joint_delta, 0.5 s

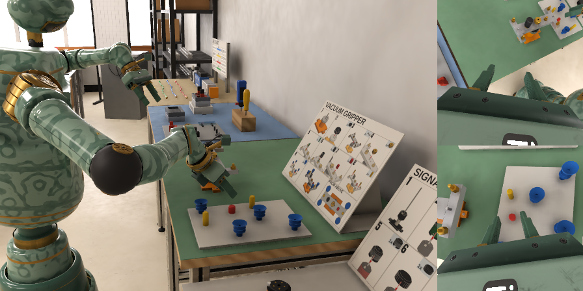R joints 65 63 -74 119 60 -69 -109, 525 -261 83, 61 14 -78, 21 -98 -1, 42. L joints 79 85 -62 134 -106 69 -15, 424 258 238, 44 -46 -77, -72 -70 1, 64. Torso joints 322. Base. Camera 151 -1218 555, 32 89 -32, 94 -34 0

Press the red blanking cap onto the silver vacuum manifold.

R488495496489482514500500 L500500500500499501500500 B500500500
